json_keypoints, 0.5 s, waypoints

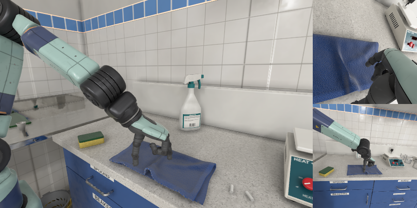R 379 303 950, 0 0 -100, 60 80 0, 56, tips 15 -2 124, 15 95 125, 6 44 74, -10 40 66, -22 39 59. Camera 634 -13 1202, -59 77 -23, 80 61 -1
{"arm": {"points": [379.3, 302.2, 1070.1, 355.9, 272.0, 950.1, 401.6, 333.1, 950.1], "thumb": [14.7, -1.9, 124.5], "index": [15.1, 95.1, 125.4], "middle": [6.4, 43.7, 74.3], "ring": [-9.6, 40.3, 66.1], "little": [-21.6, 39.2, 59.2]}}

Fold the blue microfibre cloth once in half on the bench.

{"arm": {"points": [391.6, 297.0, 1069.7, 359.1, 277.8, 949.5, 424.7, 316.7, 949.8], "thumb": [14.8, -1.8, 124.5], "index": [15.2, 95.3, 125.3], "middle": [6.4, 43.7, 74.4], "ring": [-9.7, 39.8, 65.7], "little": [-20.9, 39.1, 59.0]}}
